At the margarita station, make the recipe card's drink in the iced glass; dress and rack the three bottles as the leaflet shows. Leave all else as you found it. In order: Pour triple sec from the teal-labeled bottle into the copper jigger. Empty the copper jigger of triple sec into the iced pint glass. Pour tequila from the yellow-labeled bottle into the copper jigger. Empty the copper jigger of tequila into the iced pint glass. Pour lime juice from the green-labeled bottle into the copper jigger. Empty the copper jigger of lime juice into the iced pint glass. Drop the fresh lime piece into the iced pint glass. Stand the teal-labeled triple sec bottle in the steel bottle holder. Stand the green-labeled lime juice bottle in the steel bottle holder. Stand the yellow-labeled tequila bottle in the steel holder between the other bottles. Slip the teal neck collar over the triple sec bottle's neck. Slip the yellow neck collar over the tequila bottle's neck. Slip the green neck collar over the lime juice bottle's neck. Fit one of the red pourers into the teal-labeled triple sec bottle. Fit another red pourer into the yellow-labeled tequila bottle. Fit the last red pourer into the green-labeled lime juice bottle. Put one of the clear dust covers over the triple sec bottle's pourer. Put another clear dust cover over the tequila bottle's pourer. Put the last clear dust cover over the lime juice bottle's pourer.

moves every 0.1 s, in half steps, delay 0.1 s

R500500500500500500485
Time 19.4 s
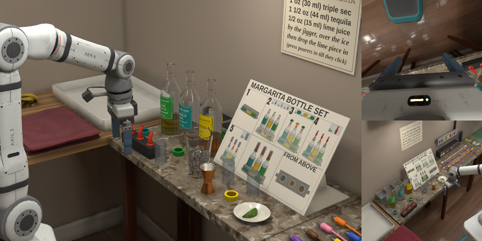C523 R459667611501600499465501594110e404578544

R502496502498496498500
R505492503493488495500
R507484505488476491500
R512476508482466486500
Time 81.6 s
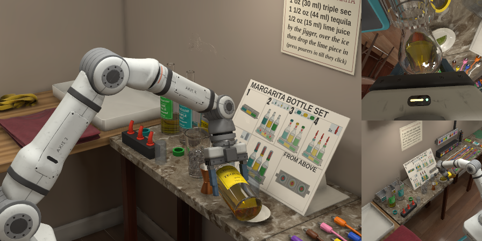C523 R534694591514591460594500533077e455601572

hold
hold
hold
hold
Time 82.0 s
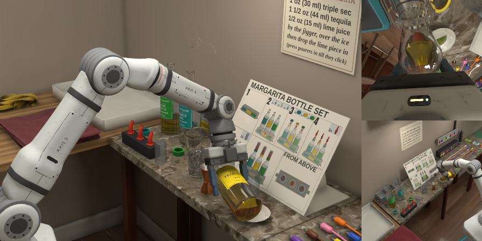C523 R534694591514591460594500533077e455601572

hold
hold
R498492498496502499500
R497490497493502497500
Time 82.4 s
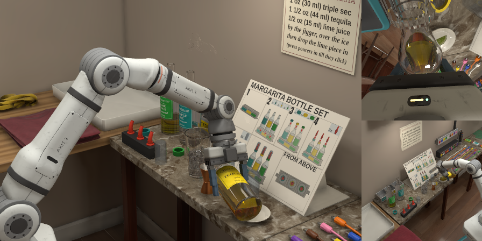C523 R534694591514591460594500533077e455601572

R495488495491500496500
R495488495491498496500
R495488497491500498500
R495488497491500498500
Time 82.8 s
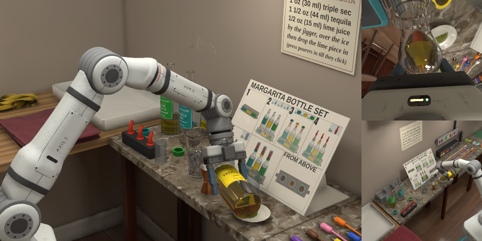C523 R534693591516588455594500533077e454601573

R498488498491500498500
R498486498493500495500
R498490500495500497500
hold
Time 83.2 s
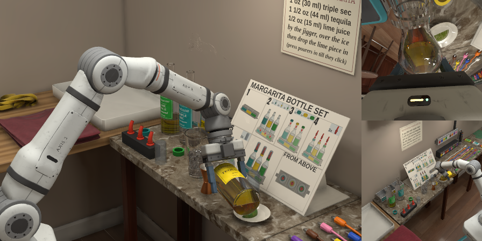C523 R533691590517586452594500533077e454601573

hold
hold
R500494500
hold
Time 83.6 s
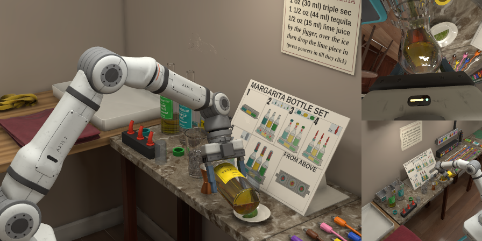C523 R533691590517585451594500533077e454601574

hold
hold
hold
hold
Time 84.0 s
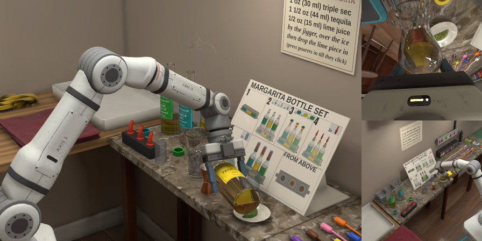C523 R534691590517585451594500533077e454601574

hold
hold
hold
R498494500498500498500
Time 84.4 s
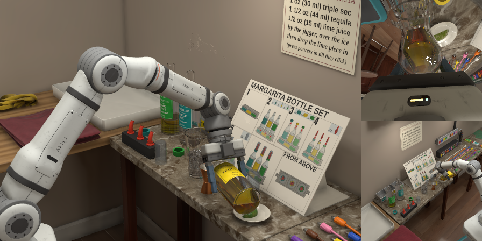C523 R534691590517585451594500533077e454601574

R498492500496500499500
hold
hold
hold
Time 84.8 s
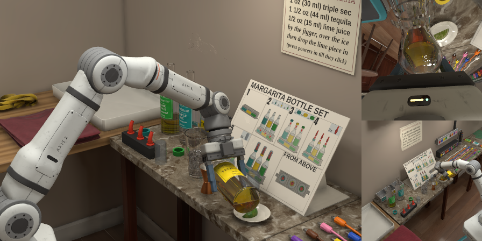C523 R533690590517585450594500533077e454601574

hold
hold
hold
R500492500498500498500
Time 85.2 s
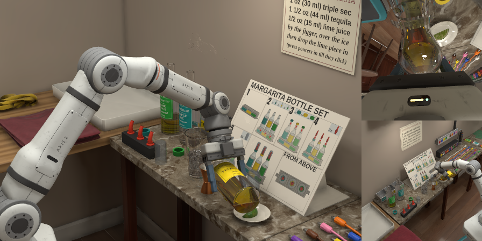C523 R533690590517585450594500533077e454601574

R500490500496500499500
hold
hold
R498496498
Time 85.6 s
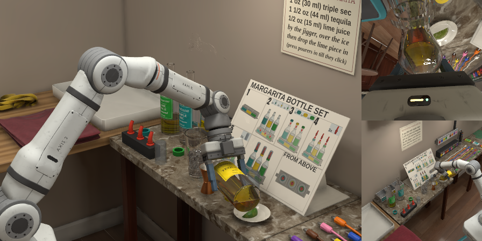C523 R534690590518584449594500533077e454601574

hold
hold
hold
hold
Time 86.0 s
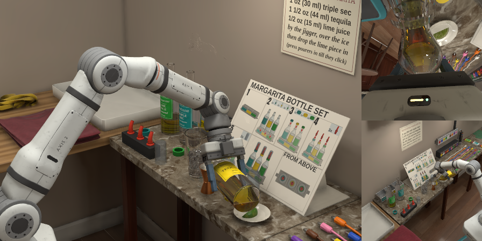C523 R533690590518584448594500533077e454601574

R498494500
R498492500498500498500
hold
hold
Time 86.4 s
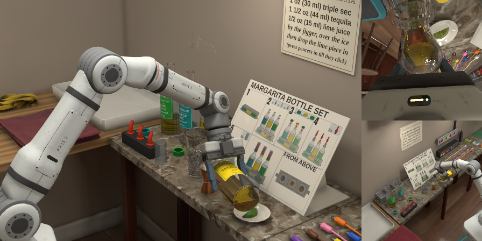C523 R533689590518584448594500533077e454601574

hold
hold
hold
hold
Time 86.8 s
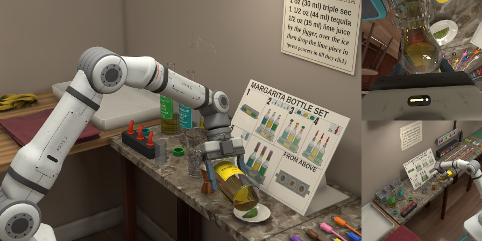C523 R533689590518583448594500533077e454601574

hold
hold
hold
hold
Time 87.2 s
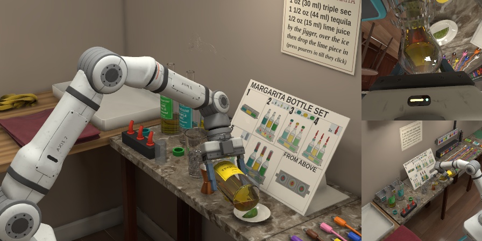C523 R533689590518583448594500533077e454601574

hold
hold
hold
hold
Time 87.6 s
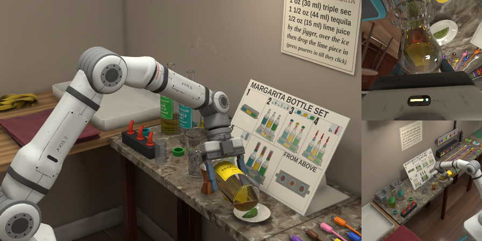C523 R533689590518583448594500533077e454601574

hold
hold
hold
hold
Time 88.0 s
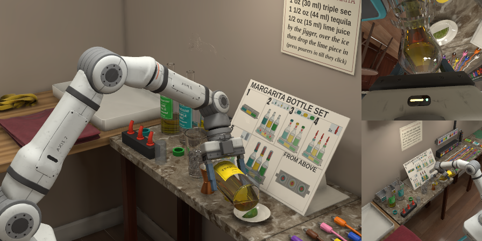C523 R533689590518583448594500533077e454601574

hold
hold
hold
hold
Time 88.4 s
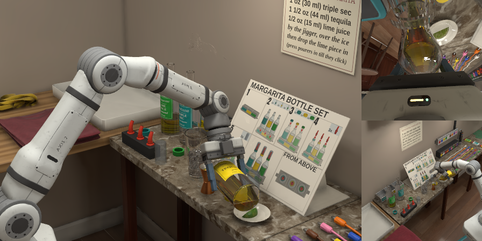C523 R533689590518583448594500533077e454601574

hold
hold
hold
hold
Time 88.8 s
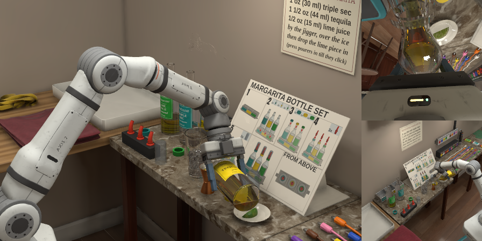C523 R533689590518583448594500533077e454601574

hold
hold
hold
hold
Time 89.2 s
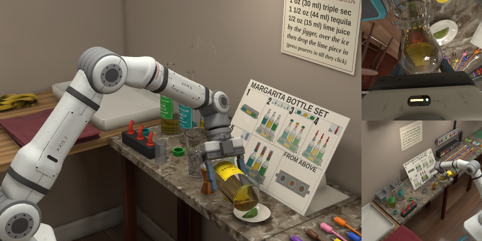C523 R533689590518583448594500533077e454601574

hold
hold
hold
hold
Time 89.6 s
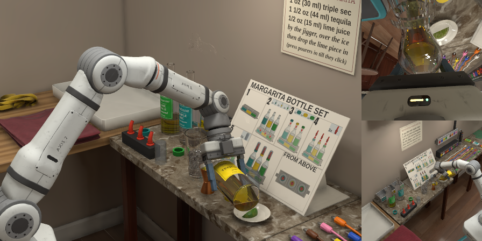C523 R533689590518583448594500533077e454601574

hold
hold
hold
hold
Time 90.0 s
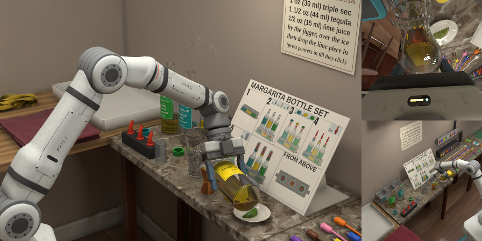C523 R533689590518583448594500533077e454601574

hold
hold
hold
hold
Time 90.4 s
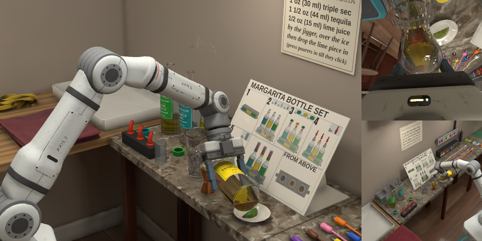C523 R533689590518583448594500533077e454601574

hold
hold
hold
hold
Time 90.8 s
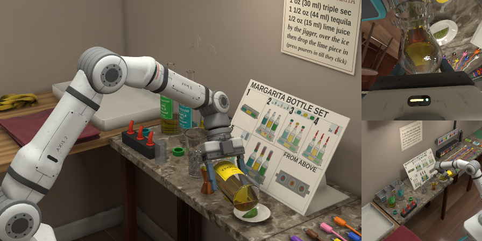C523 R533689590518583448594500533077e454601574

hold
hold
hold
hold
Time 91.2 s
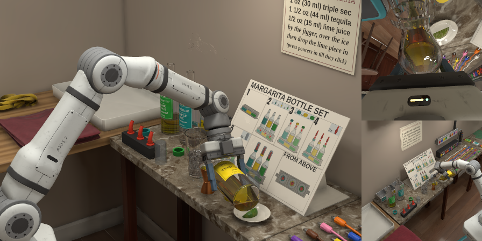C523 R533689590518583448594500533077e454601574

R500496500
hold
hold
hold
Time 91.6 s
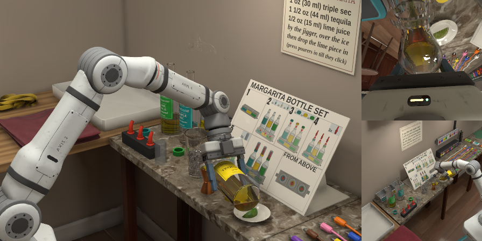C523 R534689590518583448594500533077e454601574

hold
hold
hold
hold
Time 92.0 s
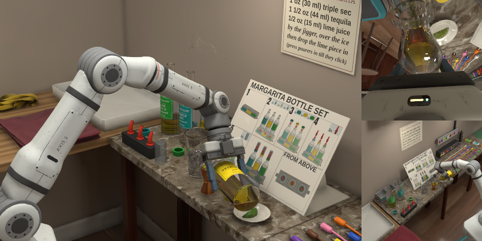C523 R534689590518583448594500533077e454601574

hold
hold
hold
hold
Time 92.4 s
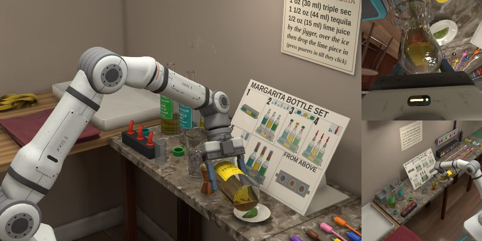C523 R534689590518583448594500533077e454601574

hold
hold
R498504500504500501500
R498514500511500504500
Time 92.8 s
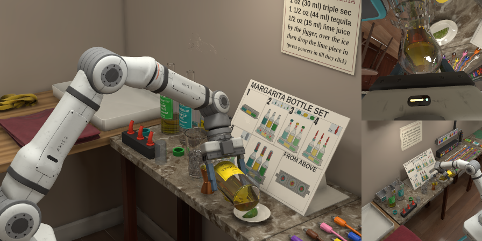C523 R534690590518584448594500533077e454601574

R500516500515500505500
R500514500515500505500
R498510502511500504500
R498508500507500503500
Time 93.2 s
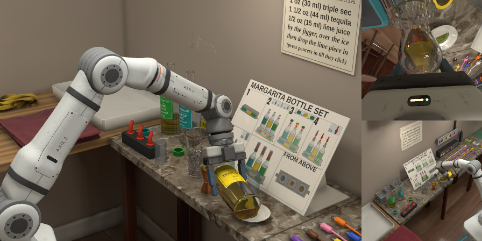C523 R533694590515589458594500533077e454600572

R498502500502500502500
R498498500
hold
hold
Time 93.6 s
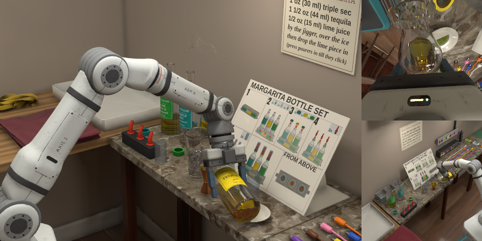C523 R533695590514591460594500533077e455600571

hold
hold
hold
hold
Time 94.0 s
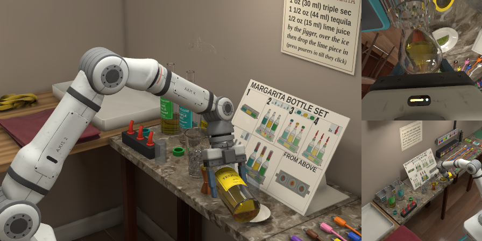C523 R533695591514590460594500533077e455600572

hold
hold
hold
hold
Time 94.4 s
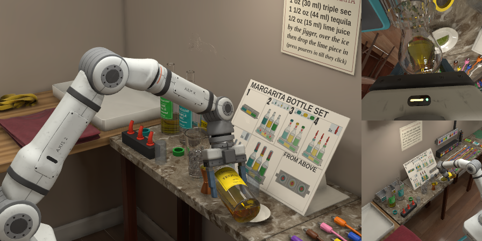C523 R533695591514591460594500533077e455600572

hold
hold
hold
hold
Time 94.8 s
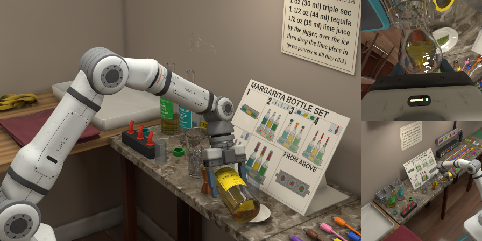C523 R533695591514590460594500533077e455600572

hold
hold
hold
hold
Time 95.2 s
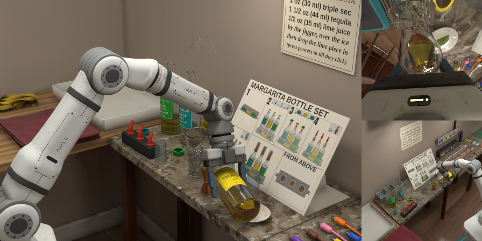C523 R533695591514591460594500533077e455600572

hold
hold
hold
hold
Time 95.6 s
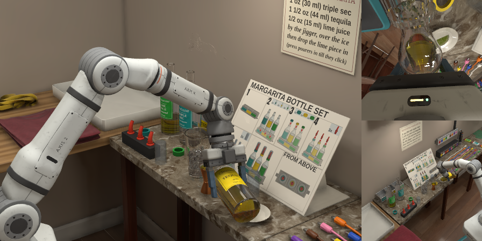C523 R533695591514590460594500533077e455600572

hold
hold
hold
hold
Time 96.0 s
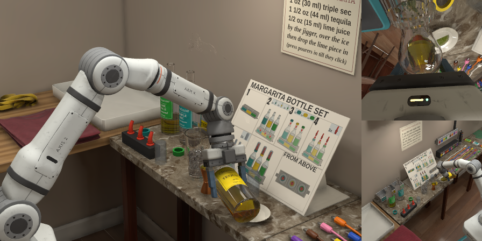C523 R533695591514590460594500533077e455600572

hold
hold
hold
hold
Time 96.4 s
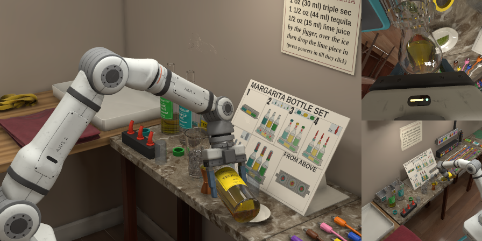C523 R533695591514590460594500533077e455600572

hold
hold
hold
hold
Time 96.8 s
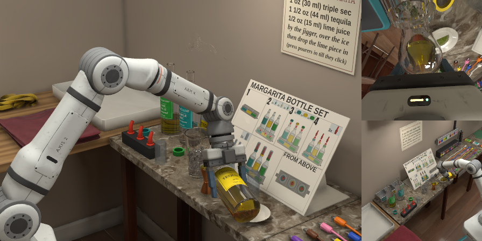C523 R533695591514590460594500533077e455600572

hold
hold
R501502504509500502500
R502502510518500506500
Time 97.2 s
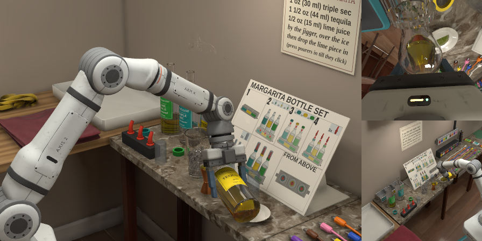C523 R533695591514591460594500533077e455600572

R501480514531500511500
R499452521538498514500
R501438524532484513500
R504442528517468513500
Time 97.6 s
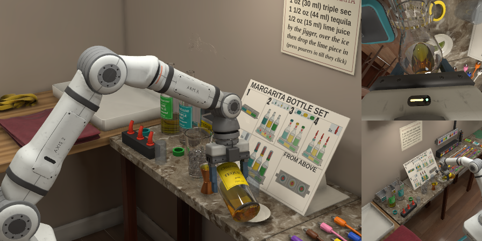C523 R533691594506598482594501534077e454598567

R507460529500452510500
R509474529492444508500
R511484528487442505500
R513486530487442505500
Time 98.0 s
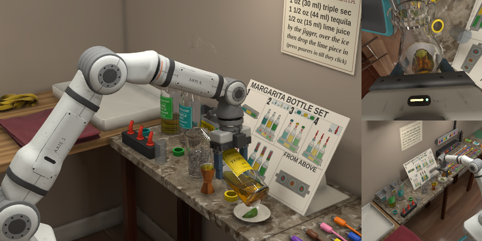C523 R535684600504599485576507564077e455599567

R511484530487440505500
R511484530489440505500
R509484531488442503500
R507486531486442503500
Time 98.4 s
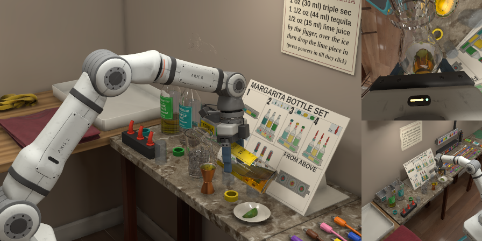C523 R538682606507597479543516589077e456602572

R506486534486440501500
R504484536486440501500
R502484536485442499500
R501484539485442497500
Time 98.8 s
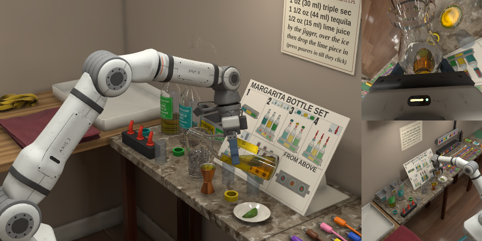C523 R539679613515595474502526597077e456604576

R499484539487442495500
R497480540487442495500
R495480542484442493500
R496480544484442493500
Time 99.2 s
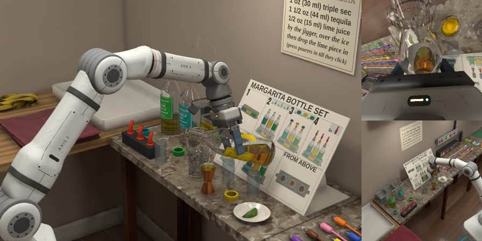C523 R539677621528592474464536586077e453603580

R494478544482444492500
R492474547481444490500
R491474549481444488500
R489474550481444488500
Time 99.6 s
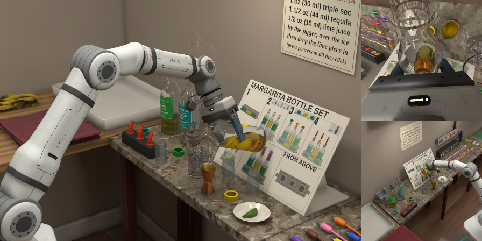C523 R538673631543587476435548559077e448602583

R490474547481446488500
R491472549481446488500
R489474550478446486500
R489476552476446485500
